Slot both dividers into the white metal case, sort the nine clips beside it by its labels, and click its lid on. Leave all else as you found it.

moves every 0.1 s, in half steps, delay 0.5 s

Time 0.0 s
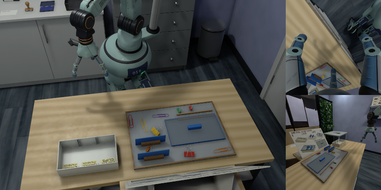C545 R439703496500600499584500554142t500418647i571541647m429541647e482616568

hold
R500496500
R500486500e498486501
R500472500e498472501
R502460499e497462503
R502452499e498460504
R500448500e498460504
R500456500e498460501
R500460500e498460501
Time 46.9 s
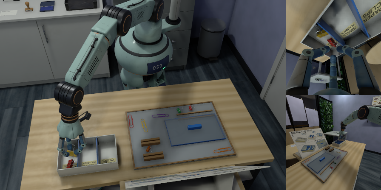C545 R433721399489596475544482412022t500481646i516509646m484509647e474637489

R589500553509492498500
R589500553509492498500
R589500553509492498500
R589500553509492498500
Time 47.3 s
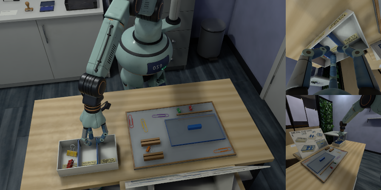C545 R453721410491597478548485414022t500481647i517510646m484509647e485619494

R589500553507492496500
R590498554507492496500
R590498554509492498500
R589500553507492499500
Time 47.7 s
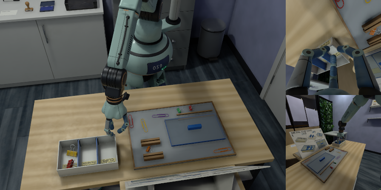C545 R472721422493598482553489416023t500481647i517510646m484509647e495608500

R589502553507492499500
R589502553507492496500
R589502553507492496500t500497500i503501500m497502500
R589506553509492498500
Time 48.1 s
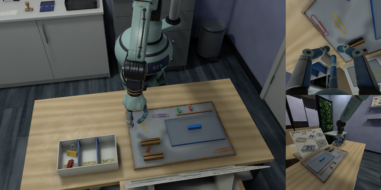C545 R492720434496599487558492419023t500481647i517510646m484509647e504601506

R587512551509492498500t500497500m497502500
R589518553507492496500
R587520551506492498500
R581522546506492498500
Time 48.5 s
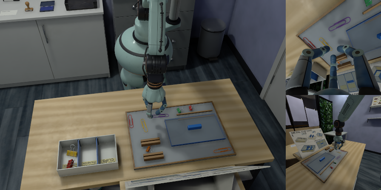C545 R512721445497600491563495422023t500481647i517510646m484509647e513596511

R567520540506494498500
R538512522
R512504508
R500500500502500499500
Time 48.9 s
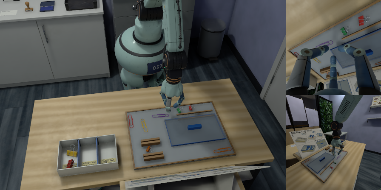C545 R532724457499600496567498426029t500477647i520511646m481511647e521595515

hold
R500500500
R500504500
R500516500500496500500
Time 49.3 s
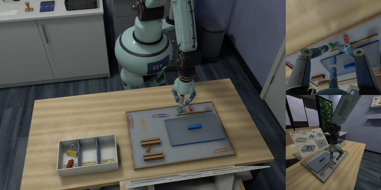C545 R543727464499600499570500428030t500477647i520511646m480511647e528595516

R499530498500494500500
R499536498
R499534498500498500500
R500518500
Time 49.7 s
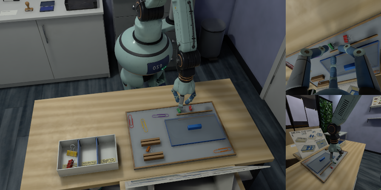C545 R543727464500600500570500428030t500477647i520511646m480511647e528596515

hold
hold
Rt500505500i496498500m504497500
hold
